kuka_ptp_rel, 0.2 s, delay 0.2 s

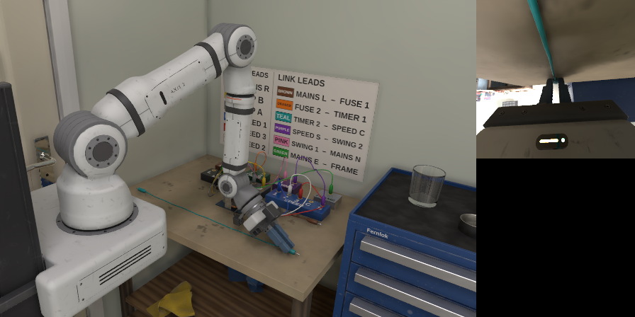R joints 15 58 124 -106 55 3, 427 -276 16, -1 -81 -59, 100 -1 0, 11. Torso joints 602. Base. Camera -376 -642 602, 78 52 -36, 56 -82 3

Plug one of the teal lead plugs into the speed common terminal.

PTP_REL {A1 0.53, A2 -4.69, A3 1.81, A4 1.73, A5 -2.73, A6 -2.16}
GRIP(0.0)
